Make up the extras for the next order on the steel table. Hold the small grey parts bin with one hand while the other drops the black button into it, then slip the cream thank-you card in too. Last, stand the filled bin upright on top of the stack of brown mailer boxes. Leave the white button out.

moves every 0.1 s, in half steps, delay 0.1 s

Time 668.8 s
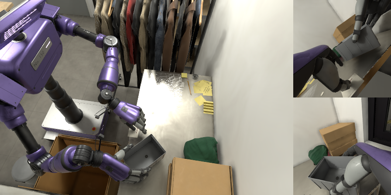C557 R484782322561564546560501420151t525492719i536669720m507670720r477670714l451679680e320811319 L481805377540589477423546544053t527474718i526365719m511424630r482429616l463432604e419748532

L488494502497498494500t500492493i501511486e498506498
L483490505494498489500t499487490i501511485e498514500
L467492508492496481500t499488488i502511481e489550506
L453500511489494476500t499496494i502510490e481582506
L445510511486492472500t500501500i502511495e476586501
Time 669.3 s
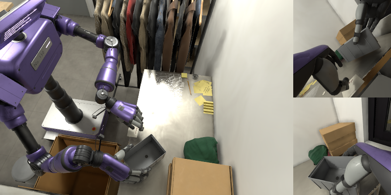C557 R484782322561564546560501420151t525492719i536669720m507670720r477670714l451679680e320811319 L476803378551581472428558538031t526461706i529383699m511424630r482429616l463432604e418755535

L447516510488492470500t501497497i500503499e469590498
L447516510488492468500t503487489i500504500e460598493
L445516513488492468500t501493495i500502499m500500499r500500499l501499499e454602493
L447516510486492470500t500501499i500503500m499500500r500501500l501500500e447600492
L453520509487492474500t501495497m500500501r500501500e445594490
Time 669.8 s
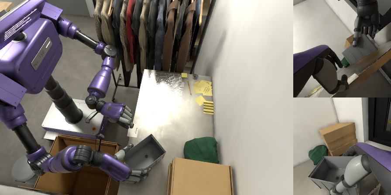C557 R484782322561565546560501420151t525492719i536669720m507670720r477670714l451679680e320811319 L464805382573560467445580525022t528455701i530389698m511424629r483430615l463432604e409780536

L463530507492494479500t500501499i500501500m500500501r500500499e446586492
L472542503495496485500t501498498i501504499m500500497r500499497l500499497e446580494
L486550501t501499498i500501500m500499500r500499500l500499500e451568497
L496554501497498496500t501492496r500500501l500500501e461550499
R498496498500500498500 L506546501e467540500
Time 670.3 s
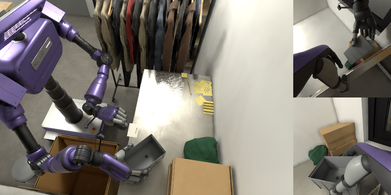C557 R484782322561565546560501420151t525492719i536669720m507669720r477670714l451679680e320811319 L459817383580550467454587518016t529449696i530390698m511424629r483430615l463432604e396798535

L512536500t500496499e470536502
R496496501 L518520499e482520501
L522504498
L518498499
L512496500
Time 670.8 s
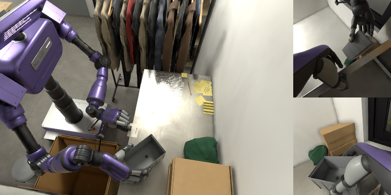C557 R484782322561565546560500420151t525492719i536669720m507670720r477670714l451679680e320811319 L465821382580550467454587519013t529446696i530389698m511424629r483430616l463432604e392803535

L504498499
hold
hold
hold
L498492500
L498490500t500497500i500504500
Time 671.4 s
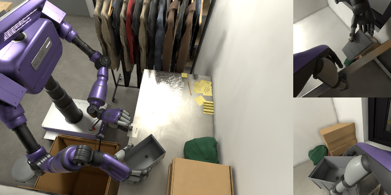C557 R484782322561565546560500420151t525492719i536669720m507670720r477670714l451679680e320811319 L465820382580550467454587518013t529446696i530389698m511424629r483430616l463432604e392803535

Li500505500
L496496501t500497500i501505500
Lt500497500i501506500
Li501506500
Lt500497500i500506500
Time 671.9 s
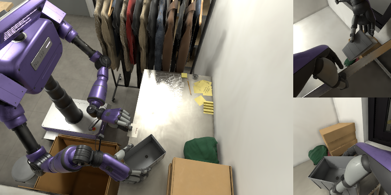C557 R484782322561565546560500420151t525492719i536669720m507670720r477670714l451679680e320811319 L465820382580550467454587518004t529441696i531398699m511424629r483430616l463432604e392802535

Lt500497500i500506500
Lt500497500i500506500
Lt500496500i501506499
Lt500496500i501506499
Lt500496500i501501499m499500501
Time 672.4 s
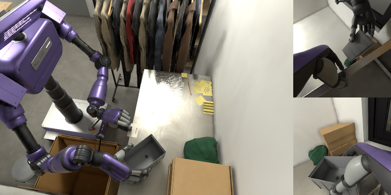C557 R484782322561565546560500420151t525492719i536669720m507670720r477670714l451679680e320811319 L465819382580549467454587518000t529436696i532403699m511424629r483430616l463432604e392802535

Lt500496500
Lt500496500i500500499
Lt500495500
Lt500499499i499503499m500500499l501500499
Lt500498498i500505498m500500496r500499496l501499497
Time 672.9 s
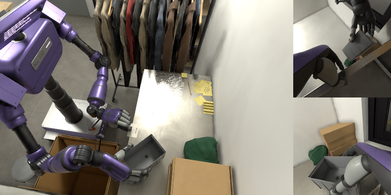C557 R484782322561565546560500420151t525492719i536669720m507670720r477670714l451679680e320811319 L465819382580549467454587518000t529433696i531402699m511424629r483430615l463432604e392802535

Lt501496497i501508496m500501494r500500495l501499495
Li501507497m500501494r500500495
Li501506497m500500494r500500495l501499496
Lm500500494r500499495l501499496
Lm500500495r500499495l501499496
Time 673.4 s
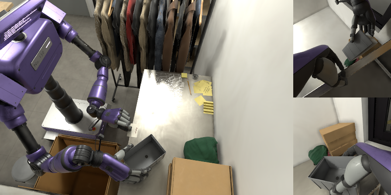C557 R484782322561565546560500420151t525492719i536669720m507670720r477670714l451679680e320811319 L465819382581549467454587518000t529433695i531404698m511424621r483429608l463430597e392802535

Lm500500495r500499495l500499496
Lm500500495r499499495l500499496
Lm500500495r499499495l500499496
L496494501m500499495r499499496l500499496
L496490501r500498497l500499497
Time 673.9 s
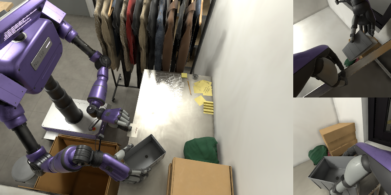C557 R484782322561565546560500420151t525492719i536669720m507670720r477670714l451679680e320811319 L465819382581549467454587518000t530433695i531404698m511423612r483428600l462428590e393802535

Rt500525504r501497500 L496478501500500502500t500496498m500498497l500499498
L496466501503502504500r500497498e515484501
L500446500505502507500e525472503
L506426497507504513500t500497499m500499500r499498499e529464503
L513408493510504519500e536452499
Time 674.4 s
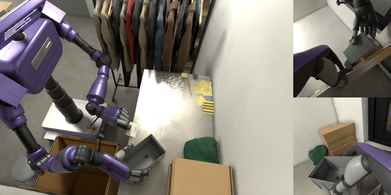C557 R484782322561564546560500420151t525492719i536669720m507670720r478670713l451679680e320811319 L466807381576556468449583523000t529431694i532407696m511421609r483425598l461427589e397798536

L517396493510506522500e541440492
L519394490510506522500t500497500e540434488
L520394490510506522500e539428482
R496496503500498500500 L521394492510506522500i500503499e537424479
R498496509500494500500 L522392490510506522500i501504499e536416477
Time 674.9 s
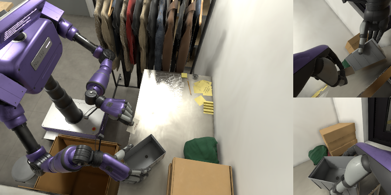C557 R484782322560565546561500421151t525492719i536669720m507670720r478670713l451679680e320811319 L471781379560575472433566535000t529430694i532407697m511421609r482425598l461427589e407779532

R499496516502488500500 L524400489508508523500e543394481
R500498522502484500500 L524414489510508520500t500497499e548374493
R502496530500478498500 L532432488510512520500e541376500
R501496538500474498500t501525504r500496501 L534448485510516520500i500504498e531388504
R500496543502470498500 L536466487510520519500e524404510
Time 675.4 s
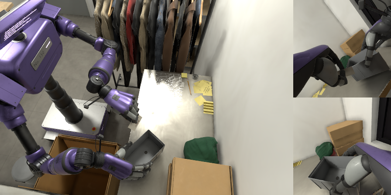C557 R484783330551565556574500432151t525492719i536669720m507670720r478670713l451679680e321808316 L477764375542588476426548548000t529430695i532407697m511421609r482425598l461427589e418747528

R501496547502468498500 L535482489509524517500e519418513
R503496546502468498500 L533490492507528515500e514434518
R503496546502468498500 L531492494504528511500e509446515
R503496548502468498500 L528494497502530510500e507456513
R504498550502470498500 L522496496502532508500e503466506
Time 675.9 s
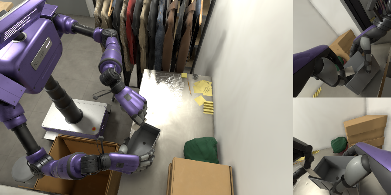C557 R485783344530565570592500460151t525492719i536669720m507669720r478670714l451679680e327803314 L483763371523595479436531571000t529430695i532407697m511421609r482425598l461427589e421725530

R503498548502472498500 L520500498499530506500e500478502
R503496546500472498500 L518502499499528504500e497486493
R502494540500476498500 L516512501498522502500e495494487
R501494535502480500500 L512524500496516503500e495508485
R501496524502488500500 L508542500498510502500e493514485
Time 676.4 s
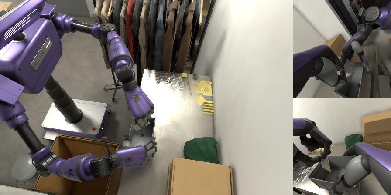C557 R485784356510564576599501487151t525492719i536669720m507669720r478670714l451679680e337798317 L487766370511597478456525586000t529430695i532407697m511421609r482425598l461427589e421717529

R499494515502494498500 L505556503498504500500e497528484
R495496507500498498500 L501564504498500498500
L499570504
L499564504
R498496500t502525504m500492500r501497500 L499554504
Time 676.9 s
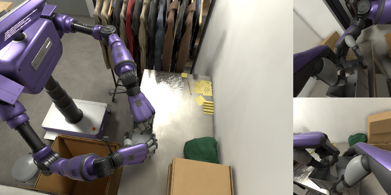C557 R485784358509565576599500489151t525492719i536669720m507669720r478670714l451679680e339798317 L487782370511597477457525587000t529430695i532407697m511421609r482425598l461427589e421723530

L496534503500500500500
R498494500502500500500 L494520503
L496506501
R496496501
L496498503
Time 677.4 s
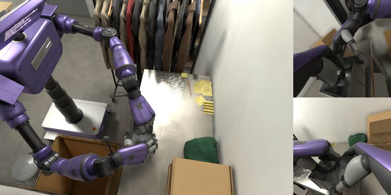C557 R485784358509564576599500489150t525493719i536669720m506669720r478669714l451679680e339798317 L488787370511597477457525587000t529430695i532407697m511421609r482425598l461427589e421727530

hold
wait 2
Lt500498499i500503499
Lt500499500i500501500l500500501
Lt500501500i500499500l500500501
Lt500503500i500497500l501500500
